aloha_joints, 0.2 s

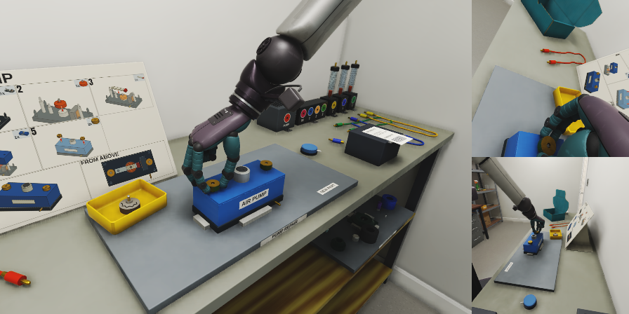R joints 4 73 34 91 18 12 -96, 482 287 96, -1 0 -100, 11 99 0, 19, tips 15 29 125, 24 62 125, 6 64 125, -10 41 61, -21 40 55. Torso joints 887. Camera 72 455 369, 80 -41 -45, -43 -90 5
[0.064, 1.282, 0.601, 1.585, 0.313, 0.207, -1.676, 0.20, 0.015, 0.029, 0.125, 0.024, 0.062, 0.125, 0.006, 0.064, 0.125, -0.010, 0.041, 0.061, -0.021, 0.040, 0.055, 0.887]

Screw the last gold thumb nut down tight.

[0.100, 1.309, 0.715, 1.777, 0.529, -0.395, -1.433, 0.04, 0.015, 0.033, 0.124, 0.024, 0.060, 0.125, 0.006, 0.062, 0.125, -0.011, 0.042, 0.061, -0.021, 0.040, 0.055, 0.887]
